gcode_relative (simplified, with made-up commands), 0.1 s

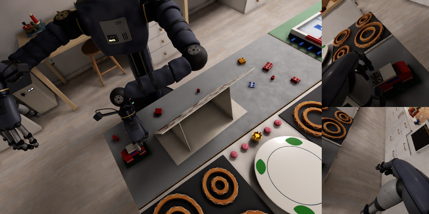R 610 -226 335, 0 0 -100, 97 25 0, 96, tips 15 -12 123, 21 106 124, 4 106 125, -13 107 122, -28 104 102. L 599 52 97, 6 -11 -99, -88 -47 0, 26, tips 17 -18 107, 17 -75 107, 6 -44 68, -10 -42 59, -22 -40 54. Base. Camera 893 267 796, -55 -12 -83, 4 98 -17

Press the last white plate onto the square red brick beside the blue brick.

T2 G91 G1 X-8.3 Y-5.3 Z0.1 A2.3 B1.0 C0.1 S27.4
T2 M100 (middle) 0.0 0.7 2.1
T2 M100 (little) 0.8 1.4 0.8
